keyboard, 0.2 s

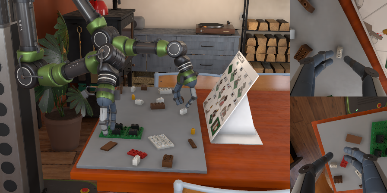R -125 495 1117, 0 100 0, 16 0 99, 26, tips 0 -22 146, 12 21 147, -12 21 147. L 167 547 1503, -9 99 8, 74 11 -66, 25, tips 0 21 145, 12 -21 146, -12 -21 146. Base. Camera 610, 0 33 95, 100 0 0

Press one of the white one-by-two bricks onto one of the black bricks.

R> x1
